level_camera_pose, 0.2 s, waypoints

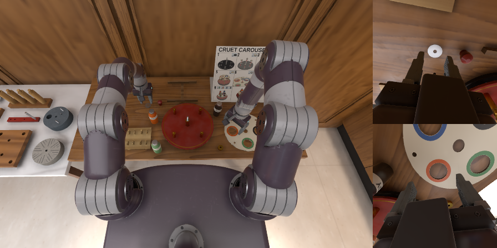R 237 782 402, -2 100 1, 71 2 -70, 85. L -223 793 567, 0 100 -1, 100 0 0, 44. Base. Head 0 62. Camera 843, 0 88 47, 100 0 0
R559696351498600501571502430085 L444698392500600499600500500044 B500500500 E500500

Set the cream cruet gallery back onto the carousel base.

R573697354499600501571501430085
